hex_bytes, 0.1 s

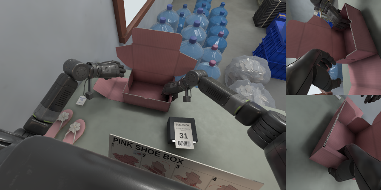R 149 646 398, 12 99 -2, -93 12 34, 4, tips 15 37 123, 21 55 123, 4 57 123, -12 59 121, -27 64 109. L -140 522 465, 0 84 55, -98 10 -16, 40, tips 15 -19 124, 21 -75 126, 4 -75 125, -13 -75 122, -27 -77 110. Base. Head 17 56. Camera 667, 0 83 55, 100 0 0

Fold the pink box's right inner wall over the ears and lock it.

800800800800800800FF48008008008008008008008008008008008008008008007E883E7F67D6841761948800800800800800800800800800800800800800800800800800800800800
